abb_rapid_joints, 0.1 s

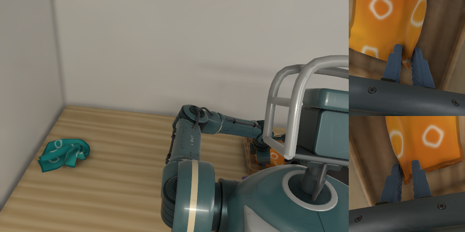R joints 91 45 -110 92 -96 44 -42, 559 -185 836, 34 28 -90, 94 -2 35, 16. L joints 89 2 -110 69 81 -48 -19, 560 -89 832, 33 -28 -90, -94 1 -35, 16. Torso joints 355. Base. Camera -428 264 1675, 82 0 -57, 6 -99 8
T_ROB_R: MoveAbsJ [90.6,45.1,-110.5,92.4,-95.6,44.2,-41.9], vmax, fine, tool0;
T_ROB_R: g_MoveTo 16.3;
T_ROB_L: MoveAbsJ [88.9,2.0,-110.5,69.5,81.4,-48.2,-19.0], vmax, fine, tool0;
T_ROB_L: g_MoveTo 16.2;
Set_torso [355.2];
Set_base [0.0,0.0,0.0];

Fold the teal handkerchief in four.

T_ROB_R: MoveAbsJ [90.8,45.6,-110.6,93.4,-96.2,44.3,-41.2], vmax, fine, tool0;
T_ROB_L: MoveAbsJ [89.3,2.3,-110.5,70.7,81.0,-48.4,-18.0], vmax, fine, tool0;
